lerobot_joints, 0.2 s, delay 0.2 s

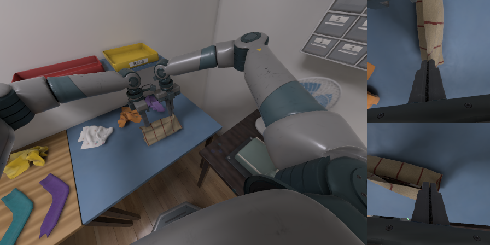R joints 98 28 -111 90 101 -77 46, 634 -161 130, -9 -2 -100, 21 -98 0, 2. L joints 92 13 -102 85 99 -80 -7, 607 -10 131, -10 -2 -99, -98 -20 10, 2. Torso joints 708. Base. Head -23 49. Camera 128 -31 649, 60 -25 -76, -38 -92 0
{"right_j1.pos": 98.2, "right_j2.pos": 28.2, "right_j3.pos": -111.3, "right_j4.pos": 90.1, "right_j5.pos": 101.2, "right_j6.pos": -76.5, "right_j7.pos": 46.1, "right_grip.pos": 2, "left_j1.pos": 92.2, "left_j2.pos": 12.6, "left_j3.pos": -101.5, "left_j4.pos": 85.4, "left_j5.pos": 98.7, "left_j6.pos": -79.6, "left_j7.pos": -7.3, "left_grip.pos": 1, "t1.pos": 707.7, "forward.pos": 0.0, "left.pos": 0.0, "turn_left.pos": 0.0, "pan.pos": -22.6, "tilt.pos": 49.2}

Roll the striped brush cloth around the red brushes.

{"right_j1.pos": 95.0, "right_j2.pos": 24.4, "right_j3.pos": -110.7, "right_j4.pos": 80.5, "right_j5.pos": 102.2, "right_j6.pos": -77.7, "right_j7.pos": 40.8, "right_grip.pos": 0, "left_j1.pos": 89.4, "left_j2.pos": 11.1, "left_j3.pos": -101.2, "left_j4.pos": 76.5, "left_j5.pos": 99.5, "left_j6.pos": -80.6, "left_j7.pos": -14.6, "left_grip.pos": 0, "t1.pos": 707.8, "forward.pos": 0.0, "left.pos": 0.0, "turn_left.pos": 0.0, "pan.pos": -22.6, "tilt.pos": 49.2}
